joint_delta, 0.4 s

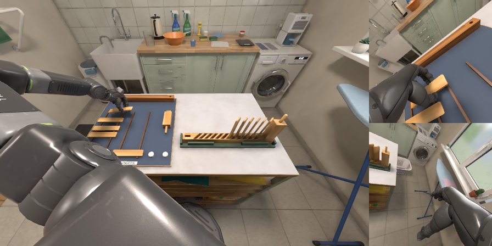R joints 3 81 46 119 89 -103 23, 316 -438 1193, 0 0 -100, 100 0 0, 96, tips 15 -12 123, 21 106 124, 4 106 125, -13 107 122, -28 104 102. L joints 24 112 -65 95 92 -18 33, 292 662 919, -2 -7 -100, -83 -56 5, 26, tips 15 -26 124, 24 -67 126, 7 -68 126, -9 -40 58, -21 -40 53. Torso joints 323. Base. Head 36 48. Camera 63 47 1411, 53 39 -75, 59 -81 -1

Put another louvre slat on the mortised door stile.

R500501500499501500500500t500500500 L621485502551720404329486t502476493i499511496m499512496r499498498l500499499 B500500500 E501500
